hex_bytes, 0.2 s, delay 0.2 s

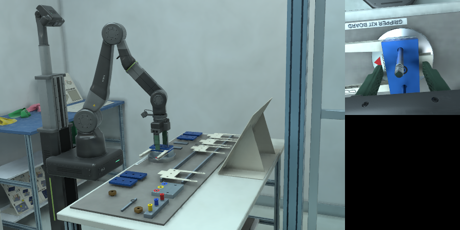R -75 511 1713, 0 100 0, 41 0 91, 68. Base. Camera 585, -1 21 98, 100 4 0

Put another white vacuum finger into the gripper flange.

7F180C7088008008006A8800800800
